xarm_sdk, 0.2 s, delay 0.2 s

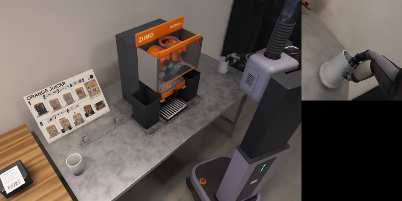R 624 -326 824, 43 16 -89, 84 30 46, 26, tips 12 20 104, 17 58 105, 4 59 105, -11 59 102. Base. Camera -525 791 1775, 69 -27 -68, -37 -93 0
arm.set_servo_cartesian([624.0, -326.2, 824.0, 152.8, -0.2, 109.8])
arm.set_gripper_position(273)
arm.move_thumb(12.4, 20.0, 104.3)
arm.move_index(17.5, 58.3, 105.2)
arm.move_middle(3.6, 58.7, 105.2)
arm.move_ring(-10.5, 58.9, 102.0)
base.move(0.0, 0.0, 0.0)

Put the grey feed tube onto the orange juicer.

arm.set_servo_cartesian([624.2, -325.8, 808.9, 152.6, -0.1, 109.7])
arm.set_gripper_position(275)
arm.move_thumb(12.4, 20.1, 104.3)
arm.move_ring(-10.5, 58.5, 102.0)
base.move(-0.1, 0.0, 0.0)
